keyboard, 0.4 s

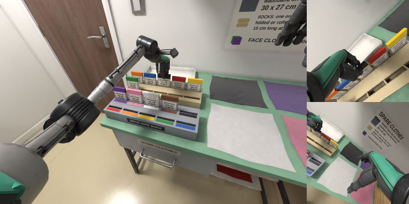R 278 101 257, 0 100 0, 34 0 94, 96, tips 15 -12 123, 21 106 124, 4 106 125, -13 107 122, -28 104 102. L 35 324 579, 2 100 7, -49 8 -87, 3, tips 17 -36 124, 21 -55 125, 3 -52 125, -12 -50 121, -28 -52 109. Base. Head 20 30. Camera 1231, -5 66 75, 100 7 0

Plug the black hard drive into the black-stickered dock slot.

L> a3 r52 s9 x3
